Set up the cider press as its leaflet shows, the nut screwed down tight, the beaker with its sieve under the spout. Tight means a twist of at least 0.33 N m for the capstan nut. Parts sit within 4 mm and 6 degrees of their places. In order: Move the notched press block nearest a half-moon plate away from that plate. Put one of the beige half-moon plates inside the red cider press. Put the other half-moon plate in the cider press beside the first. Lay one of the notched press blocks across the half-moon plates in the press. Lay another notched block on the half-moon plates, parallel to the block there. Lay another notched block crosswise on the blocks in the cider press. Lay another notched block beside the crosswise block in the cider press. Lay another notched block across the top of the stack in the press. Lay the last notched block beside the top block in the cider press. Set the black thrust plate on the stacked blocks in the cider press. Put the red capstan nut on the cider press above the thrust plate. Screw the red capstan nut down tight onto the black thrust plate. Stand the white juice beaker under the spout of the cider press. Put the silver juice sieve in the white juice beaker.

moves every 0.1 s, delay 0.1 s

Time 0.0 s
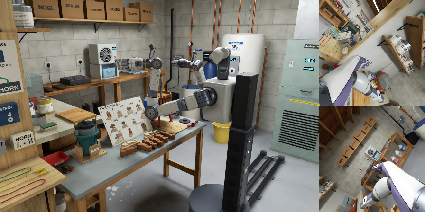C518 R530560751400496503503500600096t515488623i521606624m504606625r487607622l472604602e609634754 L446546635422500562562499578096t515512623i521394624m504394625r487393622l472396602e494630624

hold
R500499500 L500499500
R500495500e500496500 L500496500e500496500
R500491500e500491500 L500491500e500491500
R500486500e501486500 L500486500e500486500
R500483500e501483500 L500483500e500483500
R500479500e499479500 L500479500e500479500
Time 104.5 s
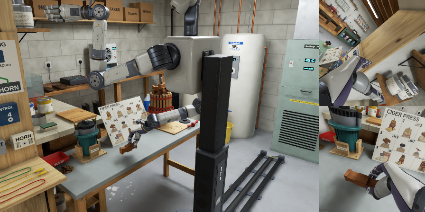C518 R460676602470591473432500573023t515528624i523566625m506566625r490541557l478541551e571615610 L382477557421500562562499579096t515512623i521394624m504394625r487393622l472396602e430560546

R504453540e510495535
R504457545r500502499l500501500e508493537
R504459547e507491538
R505461548e506489538
R505463548e505487538
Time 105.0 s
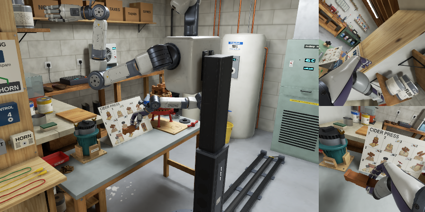C518 R462653624470591472432500573023t515528624i523566625m506566625r490543556l478542551e576612628 L382477557421500562562499579096t515512623i521394624m504394625r487393622l472396602e430561546

R506463551
R506466551
R506467552
R506468552500499500500
R507468552
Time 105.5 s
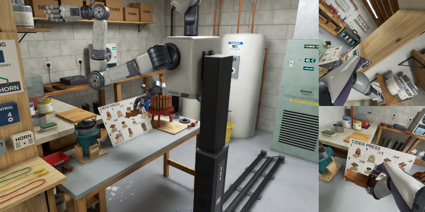C518 R465632654470591472432500573023t515528624i523566625m506566625r490543556l478542551e579602651 L382477557421500562562499579096t515512623i521394624m504394625r487393622l472396602e430560546

R507469553500499500500
R508470553500498500500
R508470555500498500500e505472531
R509472556500498500500
R510473555
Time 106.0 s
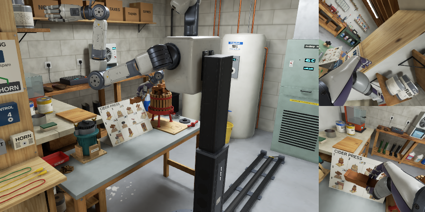C518 R468618680471591472430500571023t515528624i523566625m506566625r490543556l478542551e581591665 L382477557421500562562499579096t515512623i521394624m504394625r487393622l472396602e430560546

R511474555500499500500
R512474554500498500500
R513475555500498500500
R514477555500498500500
R516478555
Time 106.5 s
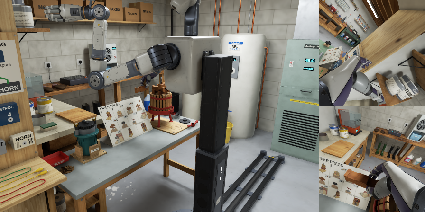C518 R475603713472591470427500568023t515528624i523566625m506566625r490543556l478542551e580576677 L382477557421500562562499579096t515512623i521394624m504394625r487393622l472396602e430560546

R518479555501498500500
R521480555
R524482554500499500500
R530488551500499500500
R535495545
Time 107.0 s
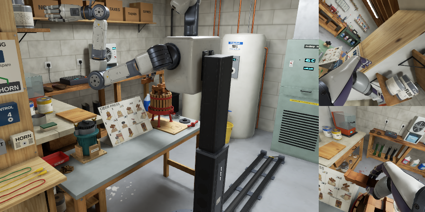C518 R487593742473591469425500566023t515528624i523566625m506566625r490543556l478542551e574565683 L382477557421500562562499579096t515512623i521394624m504394625r487393622l472396602e430560546

R539504531501499500500
R540513515
R532518502
R520517495
R509511495
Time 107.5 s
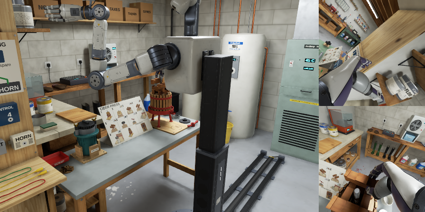C518 R503599750473592470424500565023t515528624i523566625m506566625r490543556l478542551e580565683 L382477557421500562562499579096t515512623i521394624m504394625r487393622l472396602e430560546

R502504498
hold
hold
R500500500499500500500
R500502500498500501500
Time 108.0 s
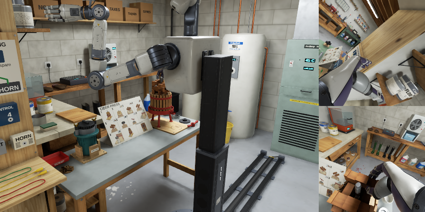C518 R505601749474591469424500565023t515528624i523566625m506566625r490543556l478542551e583566682 L382477557421500562562499579096t515512623i521394624m504394625r487393622l472396602e430560546

R499504500497500502500
R499504500
R499502500
R500503500
R500505500
